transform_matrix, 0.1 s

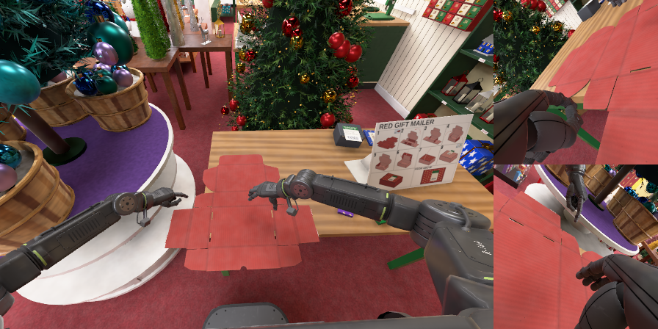R 471 -79 79, 3 9 -100, 43 90 10, 81, tips 13 -10 103, 18 89 104, 4 89 105, -10 90 102, -24 87 86. L 500 261 40, 9 -13 -99, -74 66 -15, 0, tips 27 -65 80, 24 -92 102, 4 -33 54, -9 -32 49, -19 -32 46. Base. Head -3 49. Camera 132 -3 687, 66 -3 -75, -5 -100 0
right matrix: -0.904 0.426 0.030 0.471 0.427 0.900 0.093 -0.079 0.012 0.097 -0.995 0.079; gripper: 0.081; thumb: 0.013 -0.010 0.103; index: 0.018 0.089 0.104; middle: 0.004 0.089 0.105; ring: -0.010 0.090 0.102; little: -0.024 0.087 0.086
left matrix: -0.669 -0.737 0.091 0.500 -0.742 0.658 -0.127 0.261 0.034 -0.153 -0.988 0.040; gripper: 0.000; thumb: 0.027 -0.065 0.080; index: 0.024 -0.092 0.102; middle: 0.004 -0.033 0.054; ring: -0.009 -0.032 0.049; little: -0.019 -0.032 0.046
base: 0.000 0.000 0.000
head: -0.048 0.850

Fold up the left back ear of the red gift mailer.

right matrix: -0.947 0.322 0.010 0.456 0.322 0.946 0.043 -0.028 0.004 0.044 -0.999 0.040; middle: 0.003 0.090 0.105; little: -0.024 0.088 0.086
left matrix: -0.666 -0.742 0.081 0.498 -0.746 0.658 -0.107 0.262 0.026 -0.132 -0.991 0.010; middle: 0.005 -0.033 0.053; little: -0.019 -0.031 0.046
